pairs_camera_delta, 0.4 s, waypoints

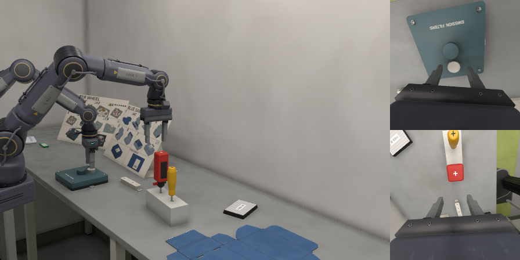R -147 34 1484, -4 97 23, -84 9 -53, 58. L -466 148 1762, -4 97 24, -47 -23 86, 60. Base. Camera 651, 4 -97 -24

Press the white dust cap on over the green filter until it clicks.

R: position x=+0 y=+0 z=+0 | L: position x=-63 y=-54 z=+31 rotation rx=+0.0 ry=-0.1 rz=+0.1 | base forward=+0 left=+0 turn_left=+0.0
